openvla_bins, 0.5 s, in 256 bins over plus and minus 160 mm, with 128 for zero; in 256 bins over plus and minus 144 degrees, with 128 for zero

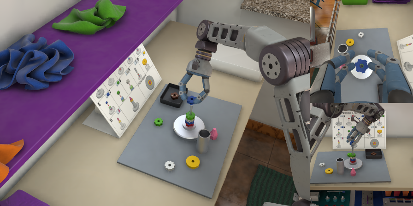R 137 -19 1117, -25 95 17, -91 -29 31, 28, tips 18 -22 147, 18 22 147, -18 25 147, -18 -24 147. Base. Camera 1821, -1 -71 -71

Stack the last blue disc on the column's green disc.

129 130 130 128 128 128 65 128 127 128 128 129 128 128 128 127 128 128 127 128 128 128
